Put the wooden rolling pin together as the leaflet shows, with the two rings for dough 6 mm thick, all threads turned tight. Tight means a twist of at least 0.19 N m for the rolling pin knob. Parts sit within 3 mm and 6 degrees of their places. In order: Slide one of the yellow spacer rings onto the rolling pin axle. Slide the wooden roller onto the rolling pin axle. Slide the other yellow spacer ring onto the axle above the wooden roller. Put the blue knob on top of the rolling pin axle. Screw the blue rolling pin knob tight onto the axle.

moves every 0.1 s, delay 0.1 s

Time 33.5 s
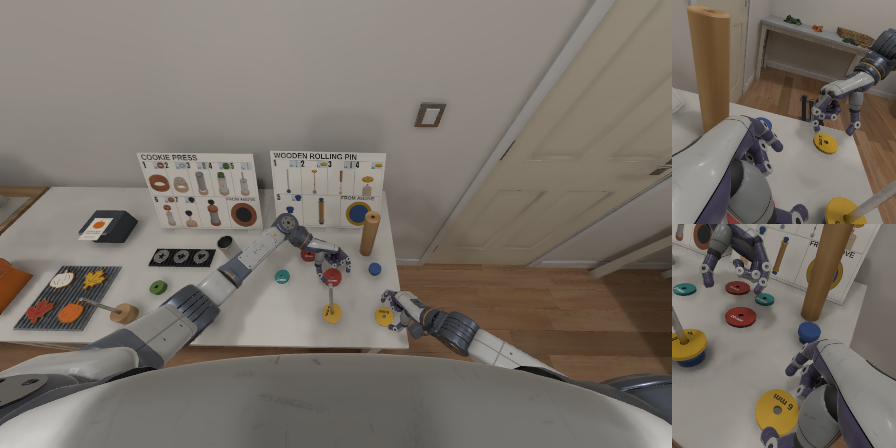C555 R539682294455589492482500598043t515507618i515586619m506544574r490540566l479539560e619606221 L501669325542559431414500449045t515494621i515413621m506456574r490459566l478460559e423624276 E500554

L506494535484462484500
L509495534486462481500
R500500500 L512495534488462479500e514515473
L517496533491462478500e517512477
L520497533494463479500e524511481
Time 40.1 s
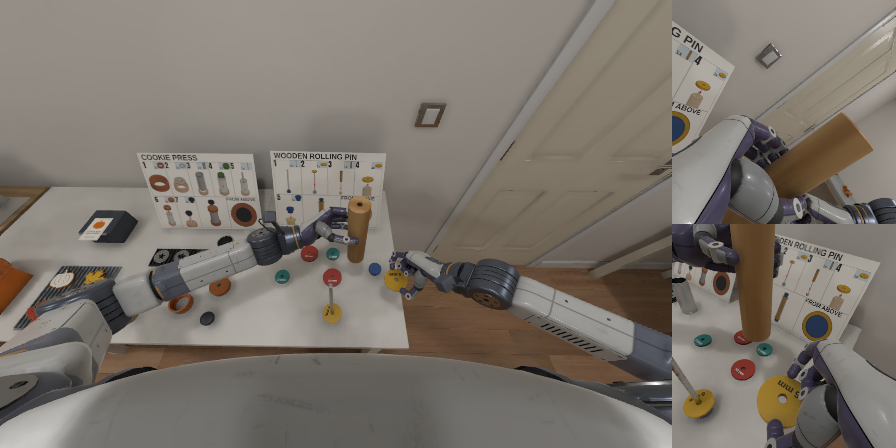C555 R539637308452586485471500596033t515514611i515579611m506545563r490543556l478541552e635583242 L510608322594500466466499406042t515485624i521428625m504427625r488427621l473431609e385598275 E500554

R500446525499496502500 L481455465501511500500e471455501
R499451523499496502500 L482459469500510500500e476458500
R499463519500497502500 L486469476500508499500e484466500
R499477512 L492480485500506499500t500482497l499501500
R500489506 L497490493
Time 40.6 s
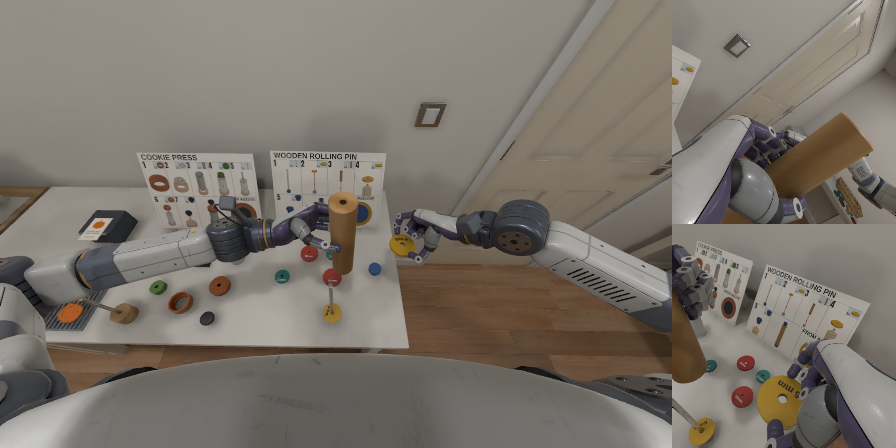C555 R539613318450585482465500594033t515514611i515579611m506545563r490543556l478541551e635580251 L502590307588500452452499412042t515485624i521428625m504427625r488427621l472431609e374580275 E500554

hold
L500499500501501500500
hold
hold
L497500496500501500500
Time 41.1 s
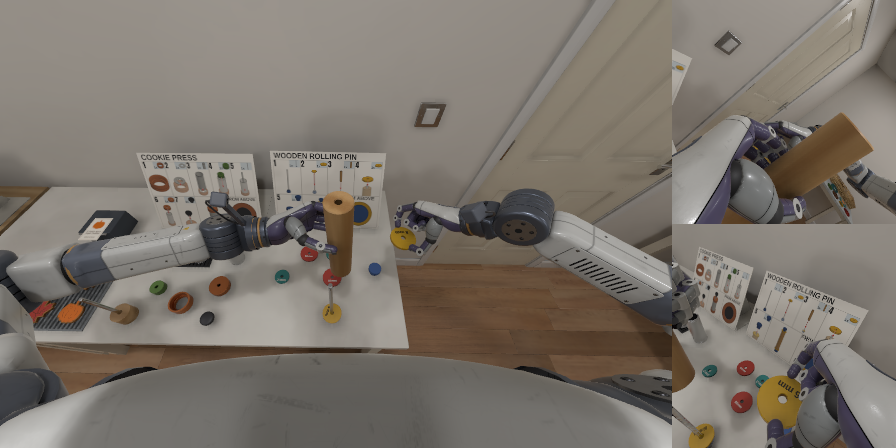C555 R539612319450585482465500594033t515514611i515579611m506545563r490543556l478541551e635580252 L501588306587500450450500413042t515485624i521428625m504427625r488427621l472431609e374579275 E500554

L493501491500502500500
L489502483
L488503477500500500500
L490503478500498500500
L494502484
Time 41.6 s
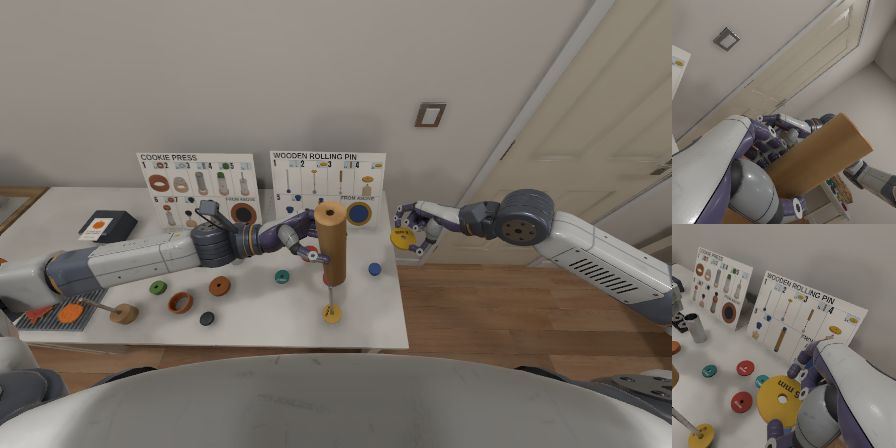C555 R539612319450585482465500594033t515514611i515579611m506545563r490543556l478541551e635580252 L497589299586500449449500414042t515485624i521428625m504427625r488427621l472431609e370578268 E500554

L497501491
hold
hold
hold
hold
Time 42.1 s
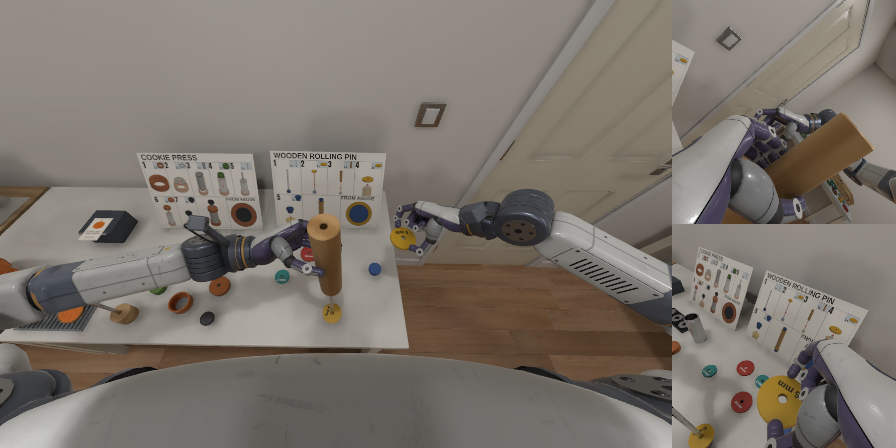C555 R539612319450585482465500594033t515514611i515579611m506545563r490543556l478541551e635580252 L496590296587500450450500413042t515485624i521428625m504427625r488427621l472431609e369578265 E500554

L500500500
L501502500501500502500
L502504501502500503500
L502504501502500502500
L501505501501500501500
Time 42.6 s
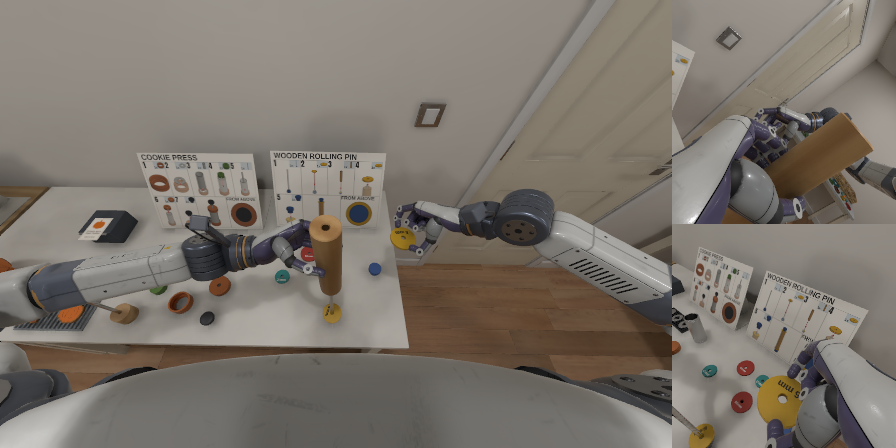C555 R539612319450585482465500594033t515514611i515579611m506545563r490543556l478541551e635580252 L497591296587503450450500413042t515485624i521428625m504427625r488427621l472431609e369578267 E500554

L500505500
L500506500
L500506500
L500506500
L500506500
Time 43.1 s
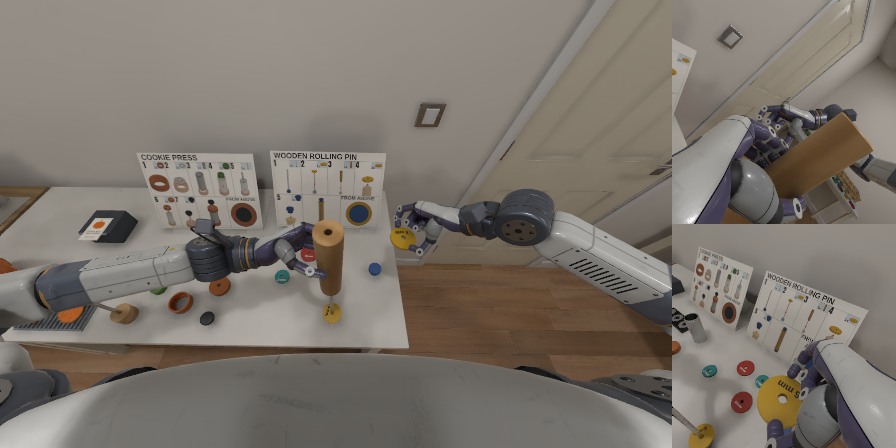C555 R539612319450585482465500594033t515514611i515579611m506545563r490543556l478541551e635580252 L497594296587504450450501413042t515485624i521428625m504427625r488427621l472431609e370579267 E500554

L500504500
L500502499
hold
hold
hold
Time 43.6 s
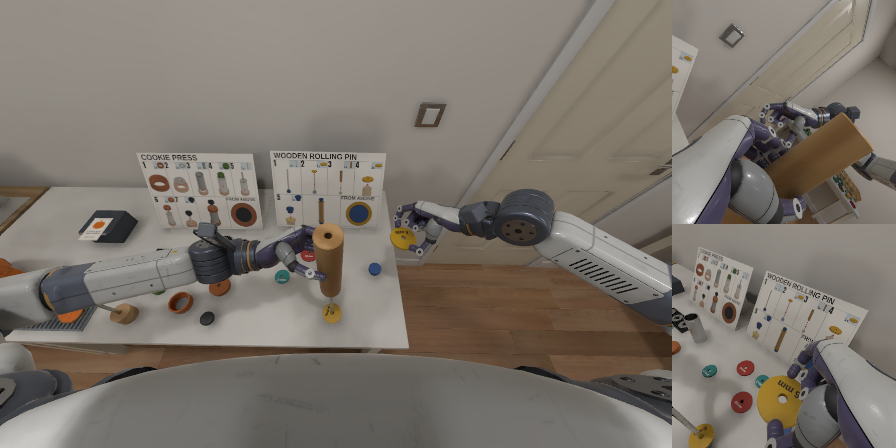C555 R539612319450585482465500594033t515514611i515579611m506545563r490543556l478541551e635580252 L497596296587504450450501413042t515485624i521428625m504427625r488427621l472431609e370580266 E500554

L500507500t501473494i499514497m501508497r501503500l501502500
L500514500t502468492i499516496m501509497r501504499
L500522500t502467492i500517496m501510497l501503500
L500527500501500500500r500505499
L500534500r500504499
L500537500
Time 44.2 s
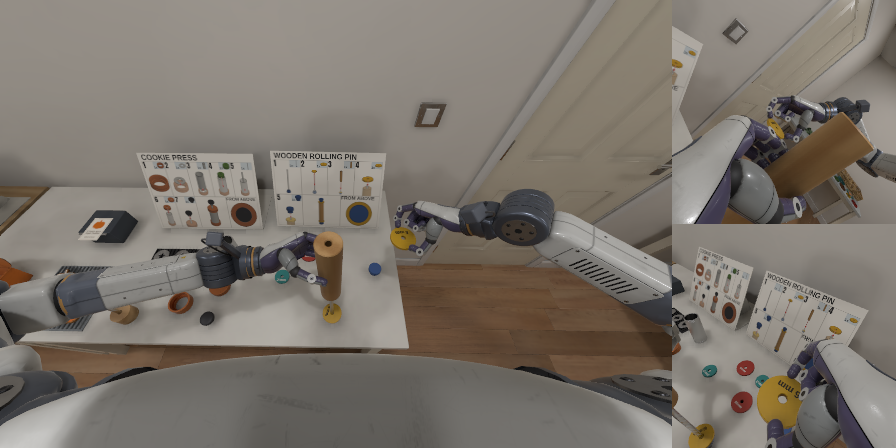C555 R539612319450585482465500594033t515514611i515579611m506545563r490543556l478541551e635580252 L497605296587504450450501413041t515485624i521429625m504428625r488428621l472432610e372586265 E500554

L500539499
L500539500
L500540500
L500539500
L500539499
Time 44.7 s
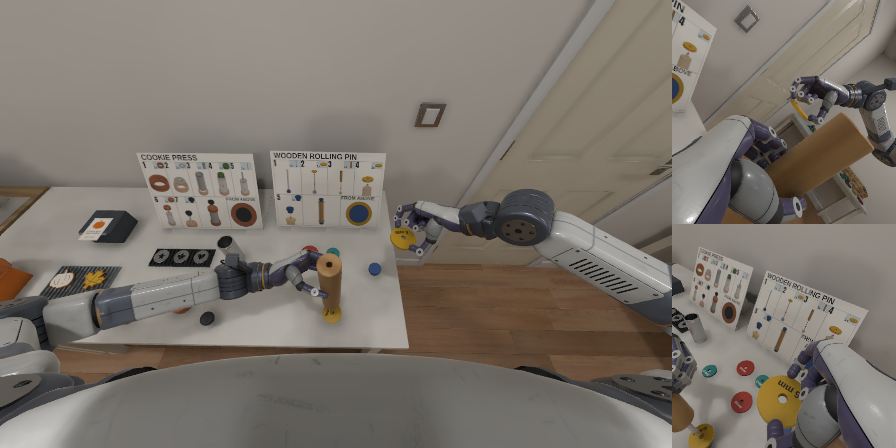C555 R539612319450585482465500594033t515514611i515579611m506545563r490543556l478541551e635580252 L497625296587504450450501413041t515485624i521429625m505428625r488428621l472432610e377596263 E500554

L500539499
L500539500
L500539500
L500535500
L500530500
